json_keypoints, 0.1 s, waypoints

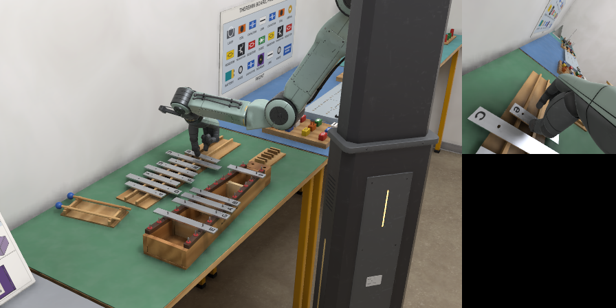R 526 311 40, 1 -2 -100, 65 -76 2, 16, tips 19 31 149, 20 80 150, 8 52 89, -13 48 80. Base. Camera -1387 787 994, 86 -26 -44, -28 -96 3
{"arm": {"points": [524.6, 313.3, 160.3, 514.6, 324.8, 39.9, 538.2, 297.4, 40.7], "thumb": [19.3, 30.8, 149.1], "index": [20.2, 80.0, 150.3], "middle": [7.8, 52.3, 89.3], "ring": [-13.5, 48.4, 79.5]}, "base": [0.0, 0.0, 0.000]}

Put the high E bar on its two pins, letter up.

{"arm": {"points": [523.1, 313.6, 162.2, 513.3, 324.2, 41.8, 536.8, 297.6, 42.7], "thumb": [19.4, 32.8, 148.0], "index": [19.7, 79.9, 150.3], "middle": [7.4, 51.9, 89.1], "ring": [-13.5, 47.9, 79.4]}}
